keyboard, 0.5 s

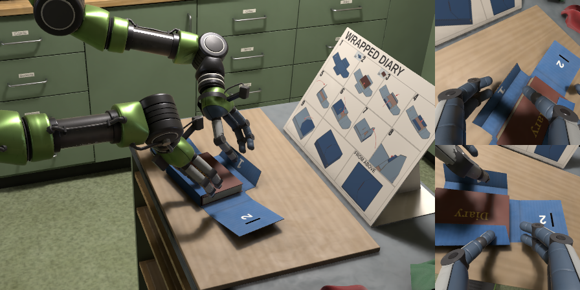R -7 735 1043, 55 82 17, 59 -23 -78, 42, tips 0 -30 146, 12 29 147, -12 29 146. L 69 731 1168, 46 80 -37, -44 -15 -88, 49, tips 0 34 145, 12 -33 146, -12 -32 146. Base. Camera 799, 1 52 85, 100 -3 0

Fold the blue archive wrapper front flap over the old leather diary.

R> z5 thumb 0 -1 -1 L> a18 f18 s5 k4 e6 j2
